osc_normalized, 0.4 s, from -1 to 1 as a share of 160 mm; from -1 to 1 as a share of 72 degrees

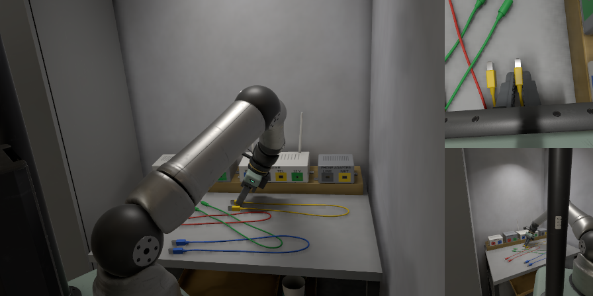R 549 365 17, -32 39 -86, 77 63 0, 11. Base. Camera -162 -590 621, 54 77 -34, 80 -60 -10

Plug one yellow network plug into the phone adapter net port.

[0.084, -0.079, 0.155, 0.022, -0.075, -0.054, 1.00, 0.000, 0.000, 0.000]
